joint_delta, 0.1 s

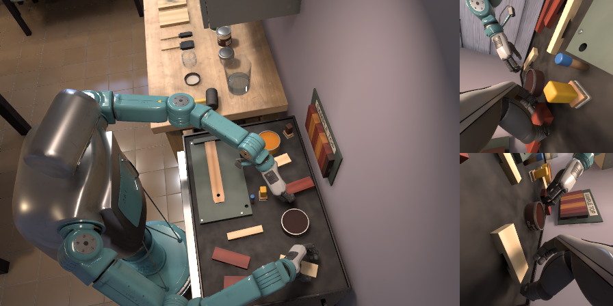R joints 58 40 -32 75 63 -58 -64, 671 -341 1008, 54 -28 -79, 45 89 0, 52, tips 15 14 124, 21 80 125, 4 80 125. L joints 86 -1 -82 47 76 -43 -43, 663 -70 999, 49 9 -87, -16 99 0, 35, tips 15 -23 124, 21 -73 125, 4 -73 125. Torso joints 334. Base. Camera 465 -576 2126, 2 52 -85, 98 -16 -7

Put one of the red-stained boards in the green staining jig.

R500500500500500500500501t500500500i500500500m500500500 L533536503592477464568485t501481495i500513497m500507498 B500500500
